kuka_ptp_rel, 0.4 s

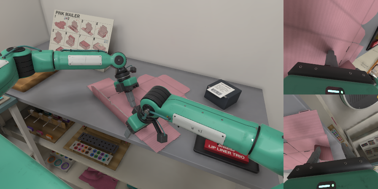R joints 89 29 -94 116 -99 64 17, 500 16 897, 12 38 -92, -95 32 0, 72. L joints 83 37 -90 81 114 -72 30, 646 124 866, -16 -50 -85, -9 -85 52, 0. Torso joints 563. Base. Camera 99 -220 1423, 69 38 -61, 51 -86 4

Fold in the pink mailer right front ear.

R: PTP_REL {A1 -0.57, A2 -8.29, A3 0.93, A4 -9.64, A5 0.77, A6 0.16, A7 -1.62}
R: GRIP(50.2)
L: PTP_REL {A1 0.00, A2 0.03, A3 0.00, A4 0.06, A5 -0.02, A6 0.02, A7 0.03}
